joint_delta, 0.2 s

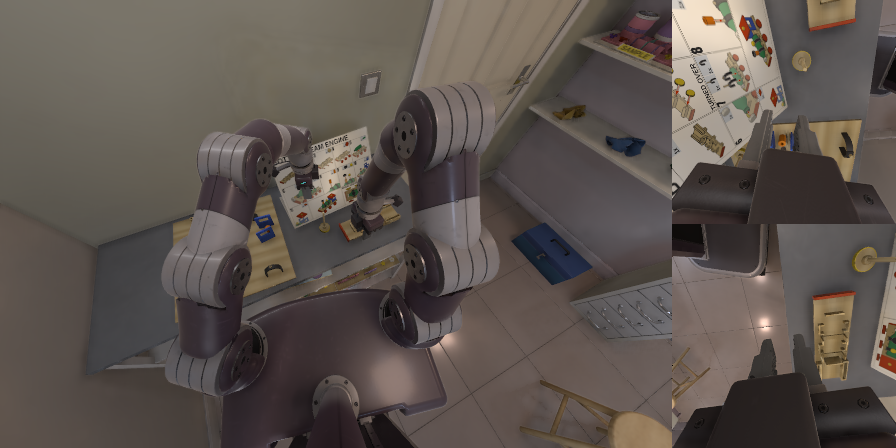R joints -4 15 17 128 -1 20 -103, 341 -171 203, 1 0 -100, 95 31 0, 24. L joints -24 42 11 74 0 50 -72, 522 -13 228, 5 -2 -100, -99 10 -5, 28. Torso joints 796. Base. Camera 9 -14 837, 51 -10 -85, -19 -98 0

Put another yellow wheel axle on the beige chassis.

R500500500500499500501500 L559497501498506491552500 B500500500
